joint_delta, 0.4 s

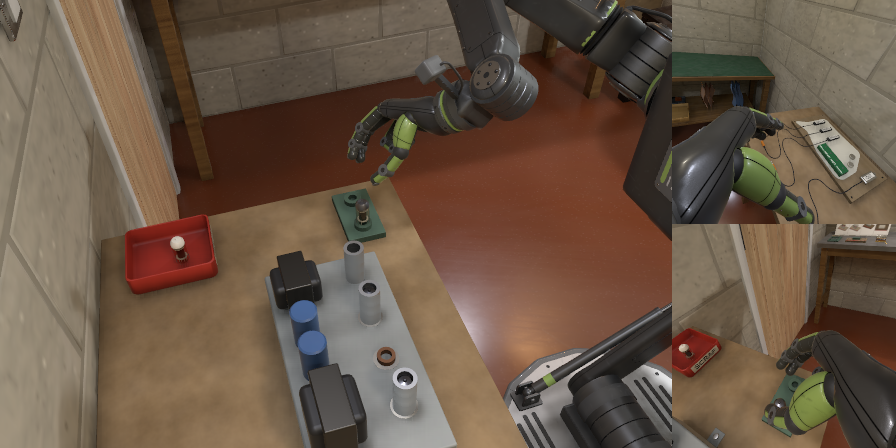R joints 125 42 -114 128 -114 103 -6, 475 -226 133, 63 9 -77, 15 -99 0, 44, tips 15 17 124, 24 76 125, 6 77 125, -10 40 66, -21 39 59. L joints 152 74 -97 136 75 -115 138, 363 349 312, 76 -9 -64, -18 -98 -7, 96, tips 15 12 123, 21 -106 124, 4 -106 125, -13 -107 122, -28 -104 102. Torso joints 305. Base. Camera 680 430 686, -16 -70 -70, -96 28 -6

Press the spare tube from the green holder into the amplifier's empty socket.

R495494473548500502561501t500499500i500500500m500500500r500500500l500500500 L501500501499501499499500 B500500500
